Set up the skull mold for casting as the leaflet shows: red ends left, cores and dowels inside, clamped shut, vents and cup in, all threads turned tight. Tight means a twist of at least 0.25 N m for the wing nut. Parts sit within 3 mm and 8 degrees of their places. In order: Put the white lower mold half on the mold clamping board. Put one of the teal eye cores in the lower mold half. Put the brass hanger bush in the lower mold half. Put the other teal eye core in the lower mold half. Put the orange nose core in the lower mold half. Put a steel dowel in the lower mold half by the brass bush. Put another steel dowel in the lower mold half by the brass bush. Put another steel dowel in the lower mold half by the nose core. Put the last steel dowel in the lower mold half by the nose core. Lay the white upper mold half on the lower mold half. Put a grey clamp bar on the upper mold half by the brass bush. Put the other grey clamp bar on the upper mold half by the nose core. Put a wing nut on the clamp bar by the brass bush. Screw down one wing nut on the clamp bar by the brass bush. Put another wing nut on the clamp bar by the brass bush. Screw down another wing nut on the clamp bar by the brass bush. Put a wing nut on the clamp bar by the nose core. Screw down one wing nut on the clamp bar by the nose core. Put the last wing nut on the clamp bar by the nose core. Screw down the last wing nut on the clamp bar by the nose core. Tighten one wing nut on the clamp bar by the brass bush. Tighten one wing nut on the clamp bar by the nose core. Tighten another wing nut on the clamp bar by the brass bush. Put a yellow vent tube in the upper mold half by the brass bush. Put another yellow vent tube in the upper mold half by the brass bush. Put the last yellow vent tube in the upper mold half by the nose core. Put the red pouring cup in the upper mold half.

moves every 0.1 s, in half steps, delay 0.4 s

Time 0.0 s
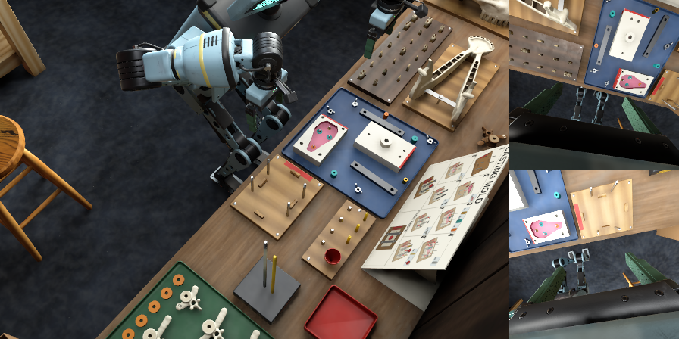C559 R506732432501600500440501420110e430694435 L586728491500600500439500420110e593700563

hold
B500499499
B501496497
B501492493
B501487489
B502483486
B503479483
B503476480
B503473477
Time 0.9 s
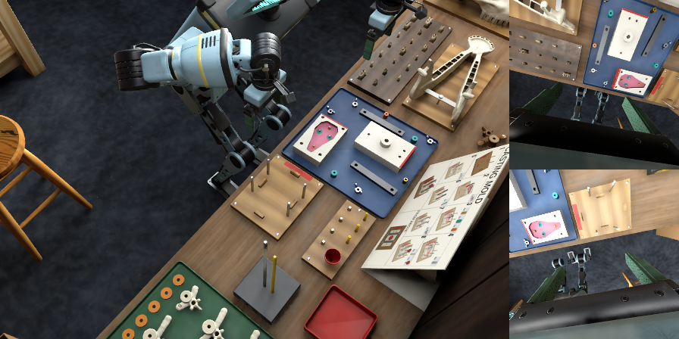C559 R503732429501600500439500421110e426694433 L584728487500600500438500421110e592700558

B503470474
B504468472
B504466471
B504464469
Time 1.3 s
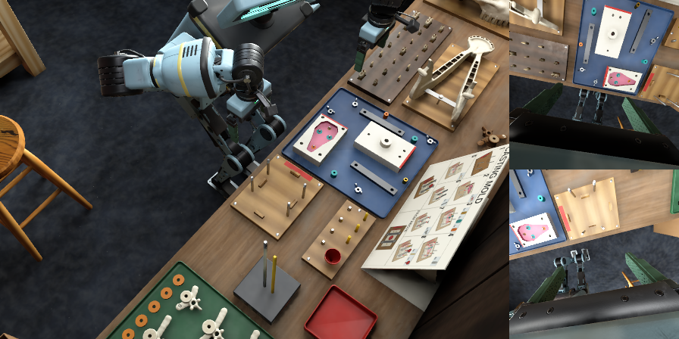C559 R490732419501600500434500425110e414694428 L574728471500600500433500425110e587700543

B504462468
B504461467
B504461467
B504462467
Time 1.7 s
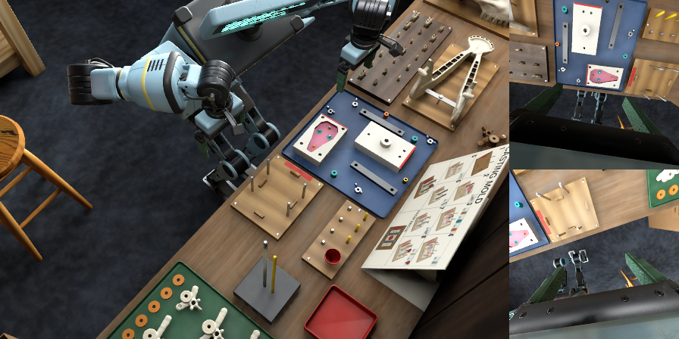C559 R470732406501600500428500431110e396694421 L559728451500600500427500431110e578700521

B504462468
B504463469
B504464470
B504466471
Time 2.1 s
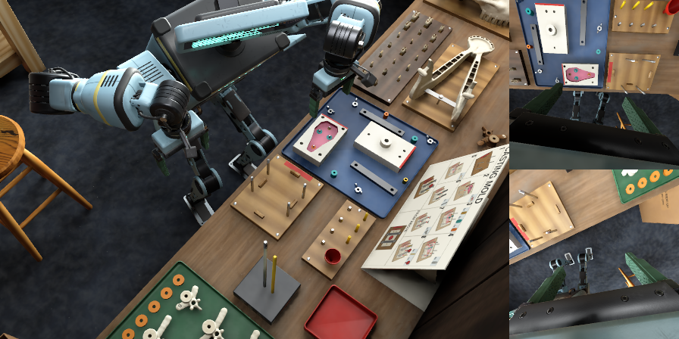C559 R446732393501600500421501439110e374694416 L539728429500600500421500439110e565700497

B504469473
B503471475
B503474478
B503478481
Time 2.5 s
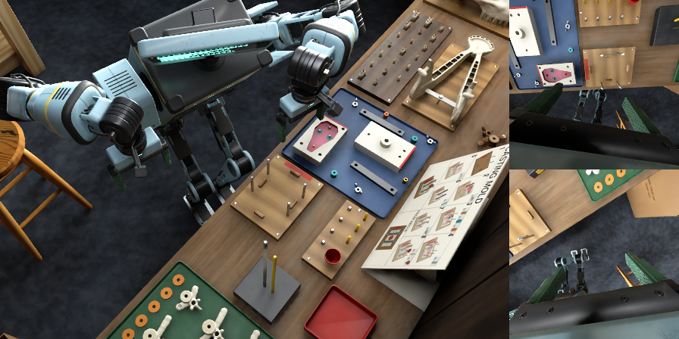C559 R424732383501600500416501446110e354694413 L519728411500600500416500446110e552700476

B502481484
B502485487
B502489491
B501493494
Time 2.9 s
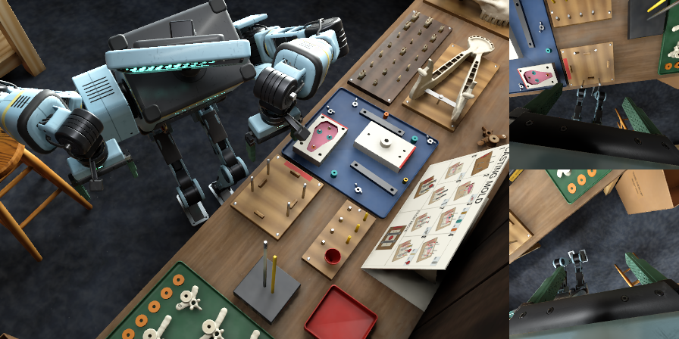C559 R408732378501600499413501451110e339694412 L505728399500600500412500452110e540700461

hold
hold
hold
hold
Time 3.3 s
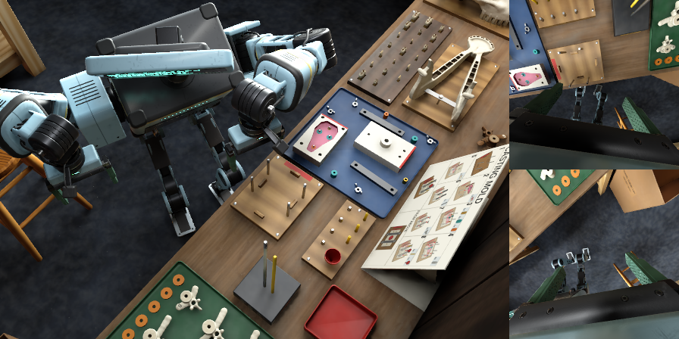C559 R399732375501600499411501454110e332694411 L496728393500600500411500455110e535700455

hold
hold
hold
L511502512500502500500
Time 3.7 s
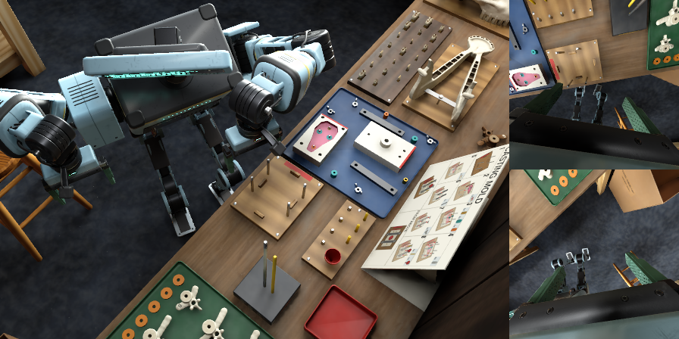C559 R399732375501600499411500455110e332694411 L497728393500600500411500455110e535700455

L522508528500506500500
L541520548500514500500
L552532562500524500500
L560542569500534500500e575530562
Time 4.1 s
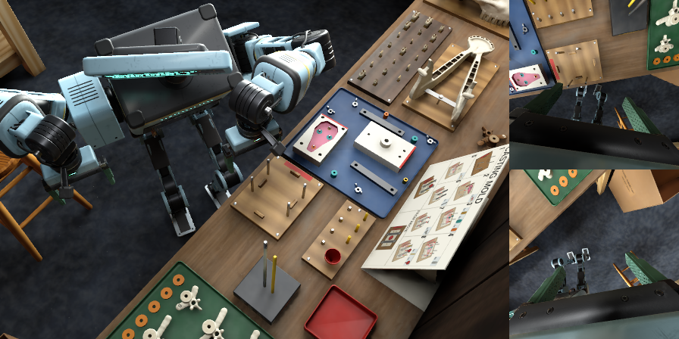C559 R399732375501600499411501455110e332694411 L497728394500600500410500456110e536701455

L561548573502540500500
L561550573502544502500
L560554571502546502500
L560558571500548500500
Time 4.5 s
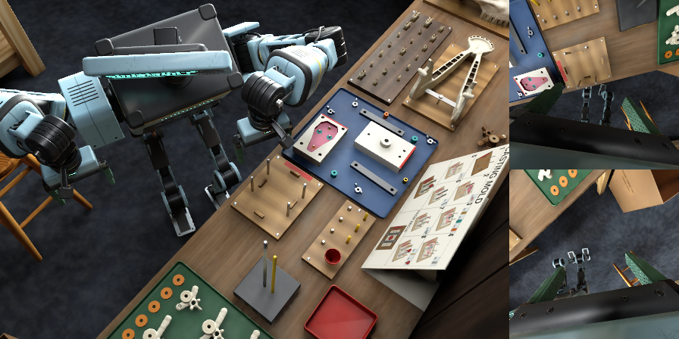C559 R399732375501600499411501455110e332694411 L508735406500600499404500471110e550706466

L556560570500548500500e551554577
L555562568502546500500e544552581
L555562568502546500500
L555564566502544500500
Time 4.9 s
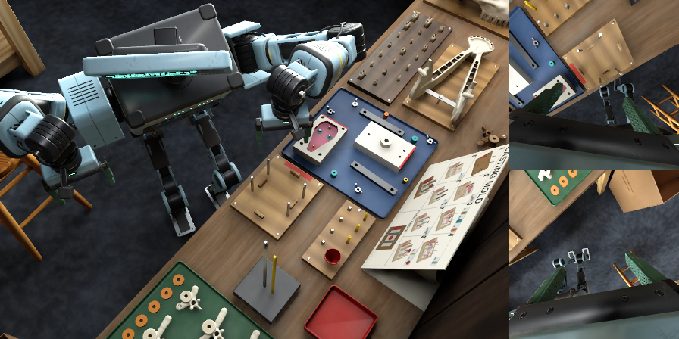C559 R399732375501600499411501455110e332694411 L521746421500600499400500505110e565717480

L555566566500540500500
L555568564500534500500
L552568562502530500500
L549570559502524500500
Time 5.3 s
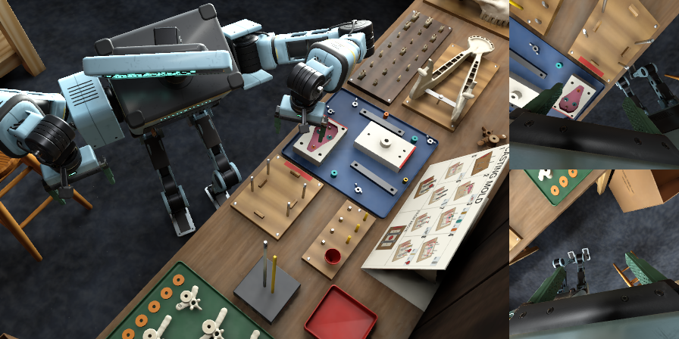C559 R399732375501600499411501455110e332694411 L531758434500600500406500535110e573729498

L544568552500516500500
L531554538500508500500
L520536524
L509518512
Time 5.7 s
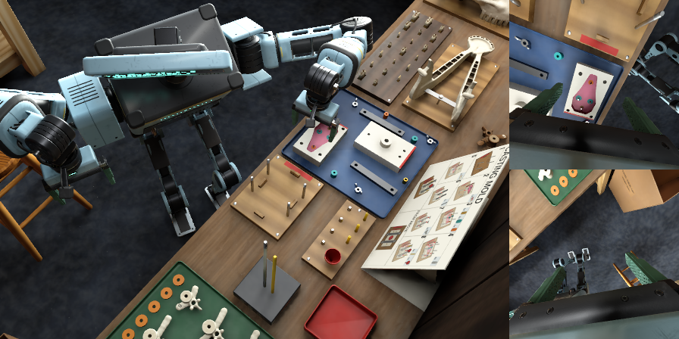C559 R399732375501600499411501455110e332694411 L544775449500600500419500558110e575741517

L503504503
hold
hold
L502524498500502500500
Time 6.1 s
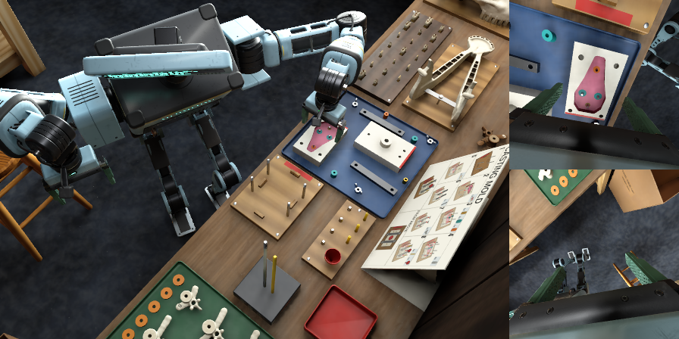C559 R399732375501600499411501455110e332694411 L549783455500600500421500561110e573746527

L503546495
L502552498
L500544500500500498500
L500526500
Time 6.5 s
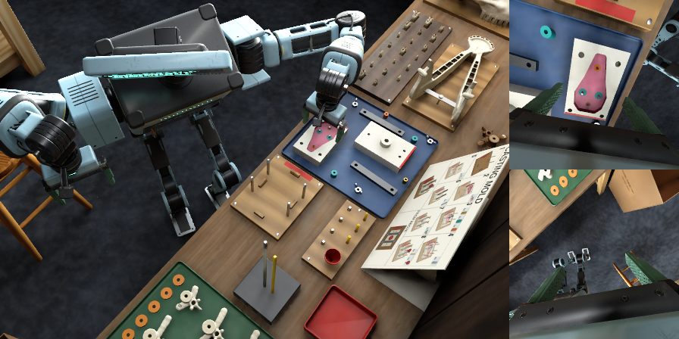C559 R399732375501600499411501455110e332694411 L549785455500600500421500562110e573746527

hold
hold
L500500500500500500460
L500500500500500500460
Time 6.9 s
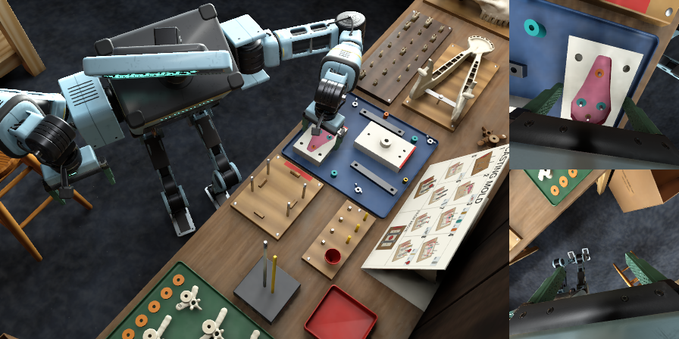C559 R399732375501600499411501455110e332694411 L550794455501600500422500562110e573748528

L500500500500500500460
L500500500500500500490
L500498500500500500490
L500490500500500500490
